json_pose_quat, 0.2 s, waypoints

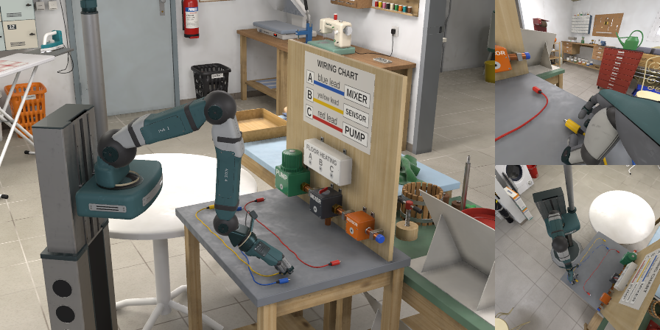R 555 23 833, 36 45 -82, 78 -63 0, 21, tips 16 22 106, 17 72 108, 6 44 74. Base. Camera 738 -1739 1857, -15 92 -36, 99 16 -1
{"arm": {"position": [0.555, 0.023, 0.833], "rotation": [0.130, -0.860, -0.413, -0.271], "gripper": 0.021, "thumb": [0.016, 0.022, 0.106], "index": [0.017, 0.072, 0.108], "middle": [0.006, 0.044, 0.074]}, "base": [0.000, 0.000, 0.000]}

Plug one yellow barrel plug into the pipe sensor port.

{"arm": {"position": [0.563, 0.022, 0.822], "rotation": [0.130, -0.858, -0.417, -0.269], "gripper": 0.018, "thumb": [0.017, 0.025, 0.106], "index": [0.017, 0.069, 0.108]}, "base": [0.001, 0.000, -0.001]}
